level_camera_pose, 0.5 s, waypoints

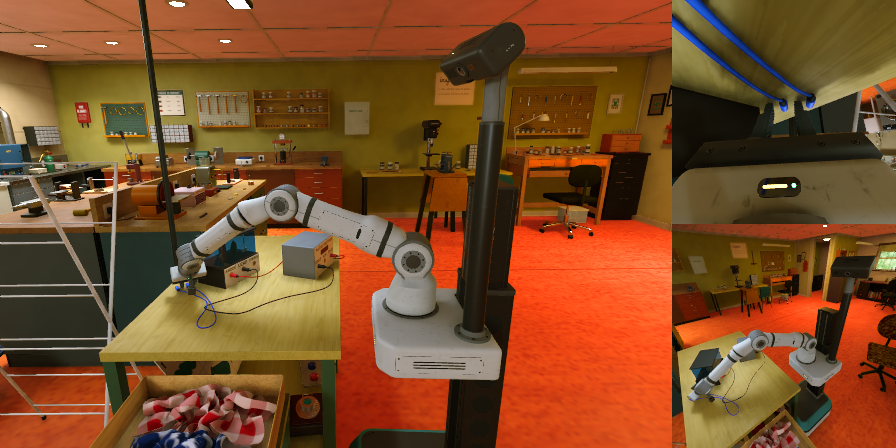R -554 552 1239, -36 69 63, -87 1 -50, 29. Base. Camera 569, 0 26 97, 100 1 0
R361638560464569563413501450029 B500500500

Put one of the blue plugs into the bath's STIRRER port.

R362638560464570562413500450000
